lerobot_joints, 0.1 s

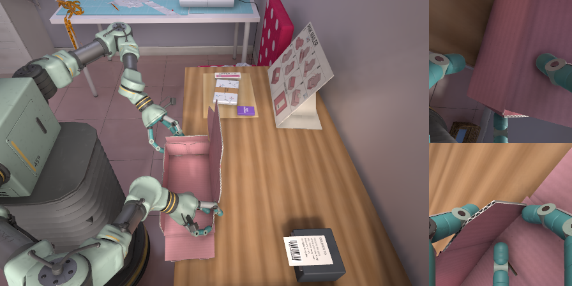R joints 100 38 -118 116 -163 73 77, 600 -168 819, 71 4 -70, -70 -1 -72, 50, tips 0 -33 147, 28 18 146, -28 17 146. L joints 95 56 -106 137 -155 53 61, 478 118 859, 58 -51 -64, 62 -24 75, 84, tips 0 50 147, 43 -24 146, -45 -26 147. Torso joints 227. Base. Camera 581 -545 1586, 5 66 -75, 100 -6 1
{"right_j1.pos": 100.5, "right_j2.pos": 38.3, "right_j3.pos": -118.0, "right_j4.pos": 116.3, "right_j5.pos": -163.1, "right_j6.pos": 73.4, "right_j7.pos": 77.0, "right_grip.pos": 35, "right_thumb_x.pos": 0.0, "right_thumb_y.pos": -33.3, "right_thumb_z.pos": 146.9, "right_index_x.pos": 28.2, "right_index_y.pos": 17.8, "right_index_z.pos": 146.5, "right_middle_x.pos": -27.7, "right_middle_y.pos": 16.8, "right_middle_z.pos": 146.3, "left_j1.pos": 94.9, "left_j2.pos": 55.7, "left_j3.pos": -106.1, "left_j4.pos": 136.8, "left_j5.pos": -154.6, "left_j6.pos": 53.4, "left_j7.pos": 60.7, "left_grip.pos": 59, "left_thumb_x.pos": 0.0, "left_thumb_y.pos": 49.9, "left_thumb_z.pos": 146.8, "left_index_x.pos": 42.7, "left_index_y.pos": -24.4, "left_index_z.pos": 146.2, "left_middle_x.pos": -44.6, "left_middle_y.pos": -25.6, "left_middle_z.pos": 147.0, "t1.pos": 226.9, "forward.pos": 0.0, "left.pos": 0.0, "turn_left.pos": 0.0}

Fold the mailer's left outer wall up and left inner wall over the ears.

{"right_j1.pos": 99.8, "right_j2.pos": 37.8, "right_j3.pos": -118.9, "right_j4.pos": 116.2, "right_j5.pos": -163.7, "right_j6.pos": 74.1, "right_j7.pos": 77.4, "right_grip.pos": 47, "right_thumb_x.pos": 0.0, "right_thumb_y.pos": -30.3, "right_thumb_z.pos": 145.9, "right_index_x.pos": 35.9, "right_index_y.pos": 28.9, "right_index_z.pos": 147.6, "right_middle_x.pos": -37.4, "right_middle_y.pos": 30.8, "right_middle_z.pos": 149.3, "left_j1.pos": 104.4, "left_j2.pos": 48.6, "left_j3.pos": -111.3, "left_j4.pos": 134.6, "left_j5.pos": -146.4, "left_j6.pos": 59.5, "left_j7.pos": 49.1, "left_grip.pos": 59, "left_thumb_x.pos": 0.0, "left_thumb_y.pos": 51.3, "left_thumb_z.pos": 146.9, "left_index_x.pos": 43.0, "left_index_y.pos": -24.5, "left_index_z.pos": 146.2, "left_middle_x.pos": -41.5, "left_middle_y.pos": -23.7, "left_middle_z.pos": 147.0, "t1.pos": 225.4, "forward.pos": 0.0, "left.pos": 0.0, "turn_left.pos": 0.0}
